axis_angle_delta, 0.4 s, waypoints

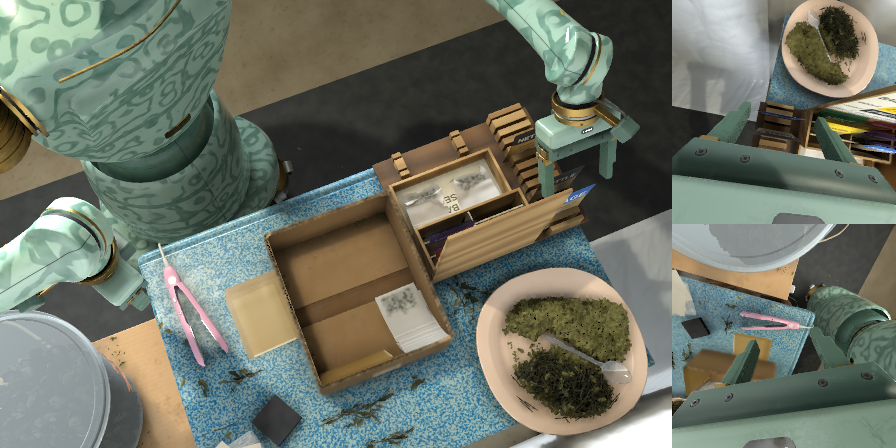R 394 -252 214, -6 0 -100, -100 -8 6, 72. L 748 335 145, 47 -21 -85, -41 -91 0, 88. Base. Camera 795 -219 1147, -25 23 -94, 72 69 -2

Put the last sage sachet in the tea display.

right position: 0.0 0.0 0.0; rotation: 0.03 1.00 -0.04 0.1
left position: 0.5 -0.3 -2.6
base: 0.0 0.0 0.0
